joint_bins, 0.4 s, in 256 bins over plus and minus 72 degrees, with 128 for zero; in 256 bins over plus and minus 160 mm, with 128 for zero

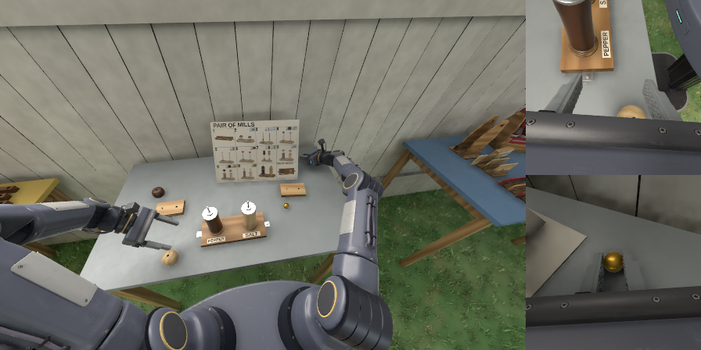R joints 29 76 9 31 42 43 87, 787 -369 17, 75 44 -50, 50 -87 0, 23. L joints 26 24 -8 107 24 72 38, 357 259 114, -10 -73 -67, -99 13 0, 77. Torso joints 523. Base. Camera 52 -13 697, 67 -11 -73, -15 -99 0

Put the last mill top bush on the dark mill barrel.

128 128 128 128 128 128 128 0 140 132 122 126 123 127 113 177 128 128 128 128
